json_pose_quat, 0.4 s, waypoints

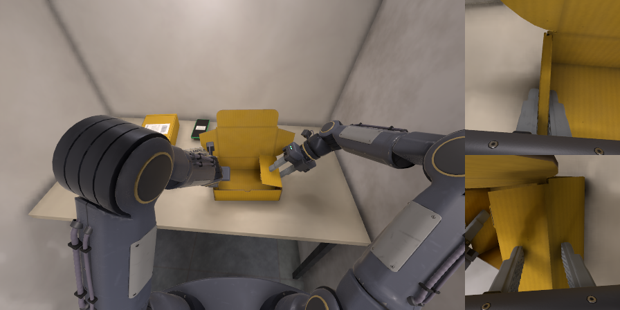R 488 -164 91, 2 63 -77, -1 -77 -64, 43. L 508 60 39, 57 -2 -82, -2 -100 1, 9. Base. Head 0 46. Camera 53 -1 629, 69 0 -72, 0 -100 0
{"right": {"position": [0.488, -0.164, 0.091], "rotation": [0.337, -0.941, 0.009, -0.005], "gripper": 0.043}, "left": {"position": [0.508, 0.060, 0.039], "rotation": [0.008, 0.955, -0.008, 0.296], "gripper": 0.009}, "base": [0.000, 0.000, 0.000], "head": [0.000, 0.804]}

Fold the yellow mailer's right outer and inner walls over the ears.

{"right": {"position": [0.487, -0.161, 0.082], "rotation": [0.225, -0.974, 0.010, 0.000], "gripper": 0.042}, "left": {"position": [0.508, 0.057, 0.036], "rotation": [0.002, 0.956, -0.012, 0.292], "gripper": 0.000}}
